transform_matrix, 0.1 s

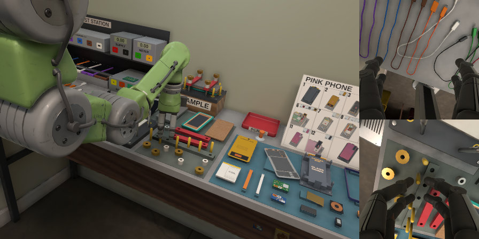R 540 -124 49, 0 0 -100, 87 50 0, 17, tips 18 -16 146, 18 17 147, -18 16 147, -18 -16 147. L 496 480 146, 0 0 -100, 50 -87 0, 126, tips 18 74 147, 18 -74 147, -18 -74 147, -18 74 147. Base. Camera -100 -525 498, 77 43 -46, 54 -84 11
right matrix: -0.501 0.865 0.000 0.540 0.865 0.501 0.001 -0.124 0.001 0.000 -1.000 0.049; gripper: 0.017; thumb: 0.018 -0.016 0.146; index: 0.018 0.017 0.147; middle: -0.018 0.016 0.147; ring: -0.018 -0.016 0.147
left matrix: 0.868 0.497 -0.001 0.496 0.497 -0.868 -0.001 0.480 -0.002 0.000 -1.000 0.146; gripper: 0.126; thumb: 0.018 0.074 0.147; index: 0.018 -0.074 0.147; middle: -0.018 -0.074 0.147; ring: -0.018 0.074 0.147
base: 0.000 0.000 0.000

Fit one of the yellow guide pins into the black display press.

right matrix: -0.501 0.865 -0.001 0.540 0.865 0.501 0.001 -0.124 0.001 0.000 -1.000 0.049; gripper: 0.014; thumb: 0.018 -0.014 0.146; index: 0.018 0.014 0.147; middle: -0.018 0.013 0.147; ring: -0.018 -0.013 0.147
left matrix: 0.868 0.497 -0.002 0.496 0.497 -0.868 -0.001 0.480 -0.002 0.000 -1.000 0.145
